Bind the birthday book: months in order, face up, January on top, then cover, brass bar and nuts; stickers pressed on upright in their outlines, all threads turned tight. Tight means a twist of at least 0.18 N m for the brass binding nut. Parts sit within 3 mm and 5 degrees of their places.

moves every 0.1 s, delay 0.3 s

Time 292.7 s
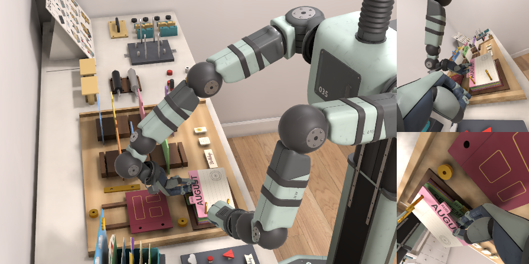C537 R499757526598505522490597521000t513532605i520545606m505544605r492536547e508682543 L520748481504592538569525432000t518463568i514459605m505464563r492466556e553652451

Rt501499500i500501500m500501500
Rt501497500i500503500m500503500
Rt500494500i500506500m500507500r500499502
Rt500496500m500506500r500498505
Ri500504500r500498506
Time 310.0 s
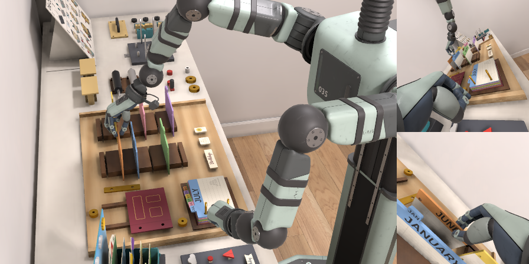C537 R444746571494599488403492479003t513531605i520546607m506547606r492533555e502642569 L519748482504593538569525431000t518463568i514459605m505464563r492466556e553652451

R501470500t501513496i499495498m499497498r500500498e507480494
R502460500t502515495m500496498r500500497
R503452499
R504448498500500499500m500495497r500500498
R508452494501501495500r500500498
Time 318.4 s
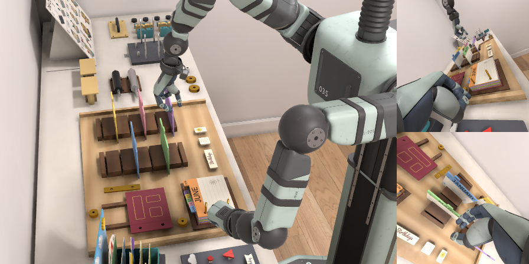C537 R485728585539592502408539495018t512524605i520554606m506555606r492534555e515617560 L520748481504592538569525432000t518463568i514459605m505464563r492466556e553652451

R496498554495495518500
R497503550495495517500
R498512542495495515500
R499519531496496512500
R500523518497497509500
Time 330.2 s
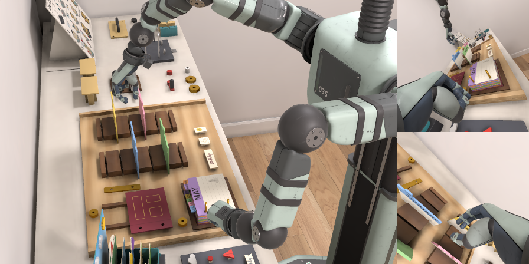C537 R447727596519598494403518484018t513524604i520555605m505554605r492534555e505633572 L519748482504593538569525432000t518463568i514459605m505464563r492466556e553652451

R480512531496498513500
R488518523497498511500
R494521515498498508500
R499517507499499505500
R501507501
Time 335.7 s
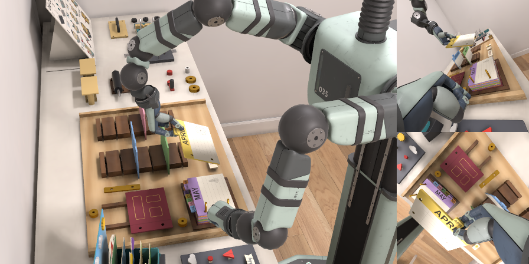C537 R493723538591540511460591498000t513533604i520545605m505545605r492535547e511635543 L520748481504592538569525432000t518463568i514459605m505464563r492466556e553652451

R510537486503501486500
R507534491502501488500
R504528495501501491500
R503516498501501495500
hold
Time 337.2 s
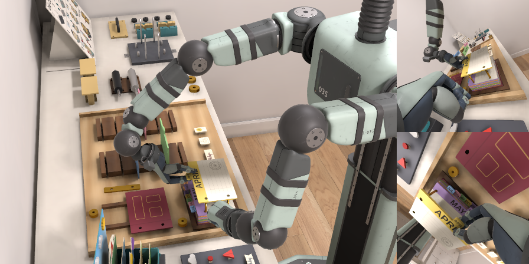C537 R499748527599509511491599505000t513533604i520545605m505545605r492535547e503673552 L519748481504592538569525432000t518463568i514459605m505464563r492466556e553652451

R503508500507501502500
R503506500508501503500
R503502500
hold
hold
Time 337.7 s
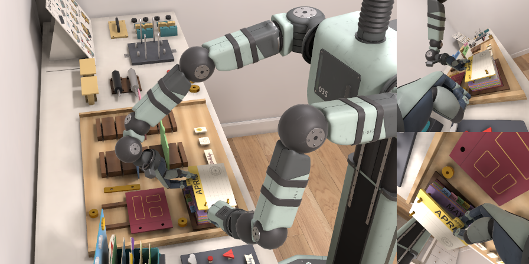C537 R499753527599510511488598514000t513533604i520545605m505545605r492535547e504676550 L519748481504593538569525432000t518463568i514459605m505464563r492466556e553652451

Rt501508497i499495498m500496498r500501500
Rt500503499i500498499m500499499r500501500
Rt500499500i500501500m500501500r500499500
Rr500499500
Ri500501500m500501500
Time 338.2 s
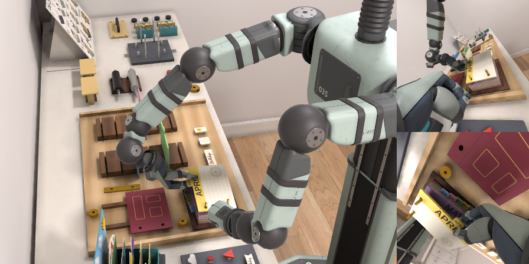C537 R500753527599511511487598514000t513533604i520545605m506545605r492536547e504675549 L519748481504592538569525432000t518463568i514459605m505464563r492466556e553652451

Rt500499500i500501500m500501500
Rt500497500i500503500m500503500
Rt500495500i500505500m500506500r500500502
Rt500496500m500505500r500499504
Rm500503500r500500506
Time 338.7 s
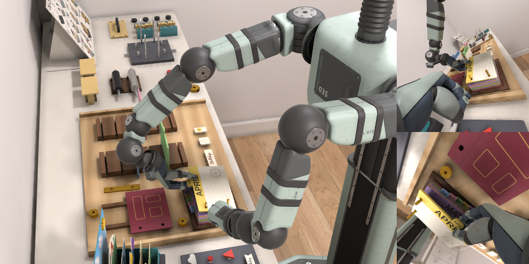C537 R500753527599511511488598514004t512531604i520548605m505548605r492535547e504675549 L519748481504592538569525432000t518463568i514459605m505464563r492466556e553652451

R501499502500500501500r500499505
R496499510499500506500r500499505
R490498518498500511500e497484500
R486496523497500514500r500500502
R486493524496499516500t500498500i500502500m500502500
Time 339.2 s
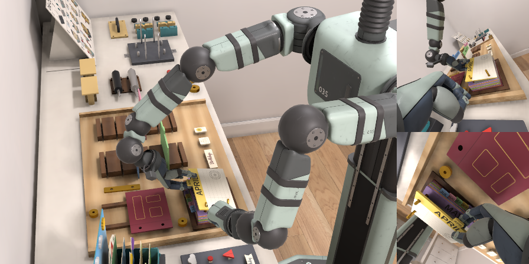C537 R498753530598517511482597513013t512527604i520552605m505552605r492534554e504673549 L519748481504592538569525432000t518463568i514459605m505464563r492466556e553652451

R491479516496498517500t500497500i500503500
R497464508496498518500m500502500
R500455504496498519500i500501500
R501455504496498519500
R499464510496498518500
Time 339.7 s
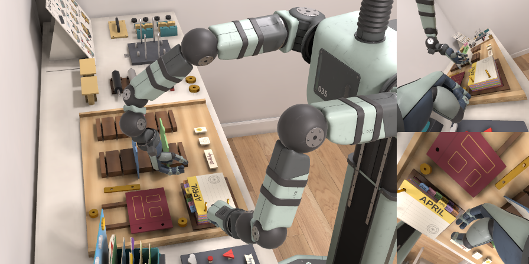C537 R492743538588547511452588506018t512524604i520555605m505554605r492534555e508652538 L519748482504592538569525431000t518463568i514459605m505464563r492466556e553652451

R496474517495498518500e521468492
R494484523495498517500e513471503
R493490527495497517500e506474512
R493494530495497518500e501477518
R493496530494498518500e497480523
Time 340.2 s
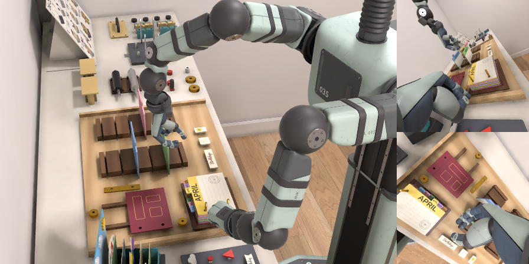C537 R489729546566575508425566496018t512524604i520554605m505555605r492534555e522631528 L520748481504592538569525431000t518463568i514459605m505464563r492466556e553652451

R493497531494498518500e493487523
R492497531495497518500e491493522
R492497531495497518500
R492498530495498517500
R493498530494498518500
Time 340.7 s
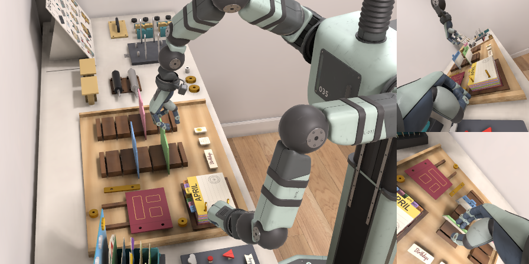C537 R484728561540592501409540487018t512524604i520554605m505555605r492534555e521621540 L520748481504592538569525432000t518463568i514459605m505464563r492466556e553652451

R493500531494498518500
R493507530494497517500
R494515527495497516500
R497521521496498513500
R499522512497499509500
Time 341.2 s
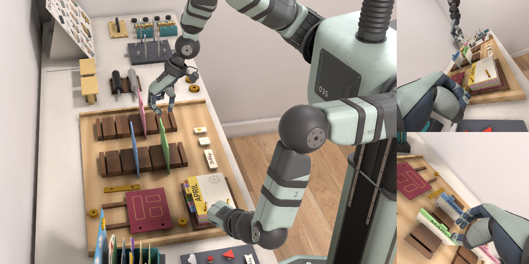C537 R477730578505599490402503480018t512524604i520554605m505555605r492534555e512621562 L520748481504592538569525432000t518463568i514459605m505464563r492466556e553652451

R500513505
R502503500
hold
hold
R501508500
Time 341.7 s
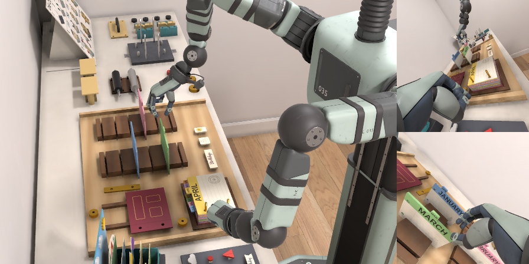C537 R476737583494599487403492479018t512524604i520554605m505555605r492534555e506631578 L519748482504593538569525431000t518463568i514459605m505464563r492466556e553652451

R501518500501500501500
R501521499
R501517499
R502510499
hold
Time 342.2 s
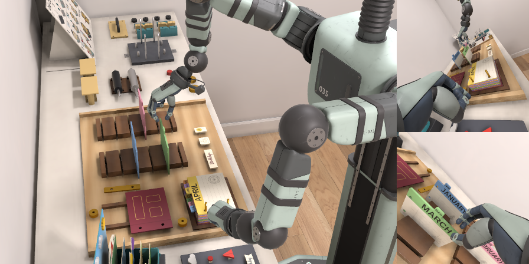C537 R476743582494599488403491479018t512524604i520554605m505555605r492534555e504636579 L519748482504593538569525432000t518463568i514459605m505464563r492466556e553652451

hold
Rt500502500i500498500m500498500
Rt500505500i500495500m500495500
Ri500494500
Rt500505500i500494500m500495500
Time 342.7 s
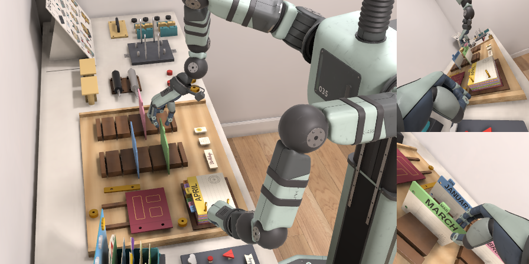C537 R476746582494599488403491479018t512524604i520554605m505554605r492534555e503639580 L520748482504593538569525432000t518463568i514459605m505464563r492466556e553652451

Rt500504500i500494500m500495500
Rt500504500i500494500m500495500
Rt500504500i500494500m500495500
Rt500504500i500496499m500495500
Rt501504499m500499499
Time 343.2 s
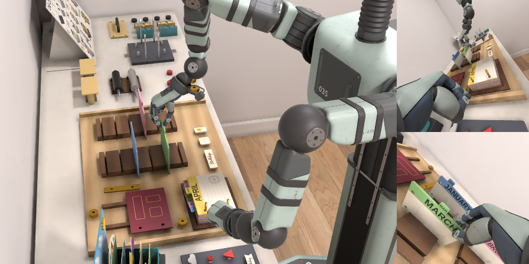C537 R476746582494599488403491479002t513531605i520546606m506546605r492534555e503639580 L519748482504593538569525431000t518463568i514459605m505464563r492466556e553652451

Rt501509497i498496498m499498498r500500498
R502498500t502513495i498494498m499496497
R502488500t501512495i498494497r500500497
R501477500t501512495i498492497m500494497e506481489
R501465499r500500498
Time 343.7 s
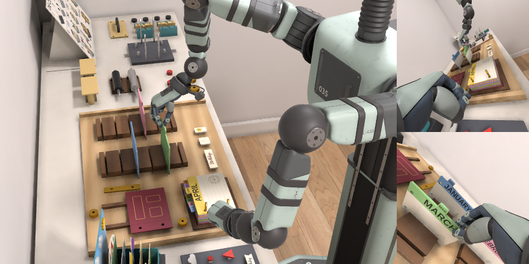C537 R476746582494599488403491479000t513532604i520545606m505545605r492534554e503639580 L519748482504593538569525432000t518463568i514459605m505464563r492466556e553652451

R502456499t501512496r500500498
R503450498500500499500
R503449496501500496500r500500498
R505459489502500491500
R507472482503501486500r500500498
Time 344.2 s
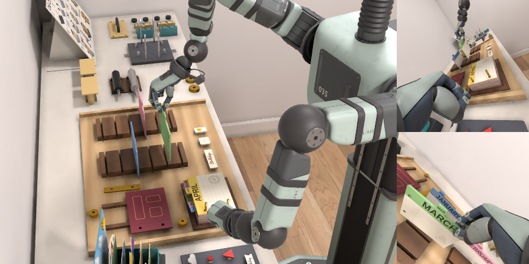C537 R476726582494599488403492479000t512532604i520544606m506545605r492534551e511622574 L519748482504593538569525431000t518463568i514459605m505464563r492466556e553652451

R508487478504501483500
R508496477505501483500
R509502478505501482500m499495498r500501498
R509504479504501482500
R510505478504501483500e501511476
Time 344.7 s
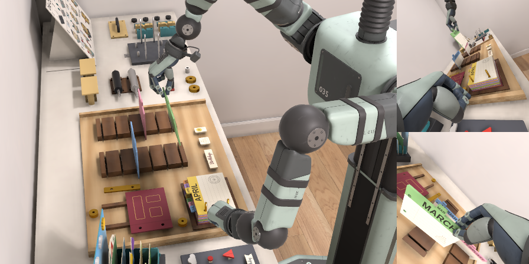C537 R480714573519598494404518480000t512532604i520544606m506545605r492534549e523611552 L519748481504592538569525432000t518463568i514459605m505464563r492466556e553652451

R510505478504501483500
R509506478504501483500r500501500
R509506478504501482500
R510506478504501482500
R510506478504501483500
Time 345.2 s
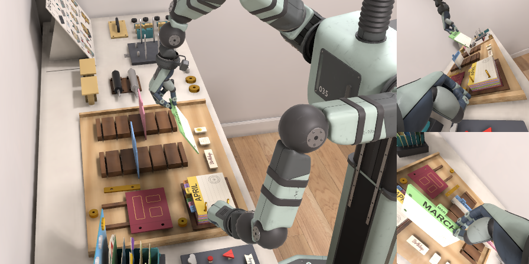C537 R486716562551586502415550485000t512532604i520544606m505545605r492535547e524616541 L520748481504593538569525431000t518463568i514459605m505464563r492466556e553652451

R510507478504501483500
R510507479504501482500
R509509480504501482500
R509511480504501483500
R510514480503501483500
